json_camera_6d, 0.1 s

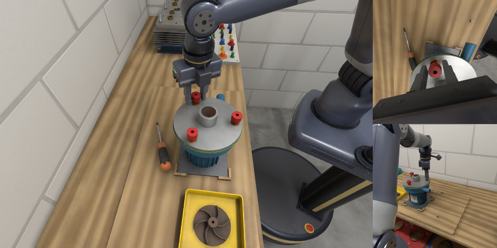R 26 -74 548, 0 62 79, 92 -32 25, 35. Base. Camera 596, 0 -62 -78
{"arm": {"position": [0.026, -0.074, 0.548], "rotation": [-0.403, -0.721, 0.563, 0.915, -0.316, 0.251], "gripper": 0.035}, "base": [0.000, 0.000, 0.000]}

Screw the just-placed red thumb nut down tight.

{"arm": {"position": [0.026, -0.074, 0.548], "rotation": [-0.788, -0.485, 0.380, 0.616, -0.617, 0.490], "gripper": 0.035}, "base": [0.000, 0.000, 0.000]}
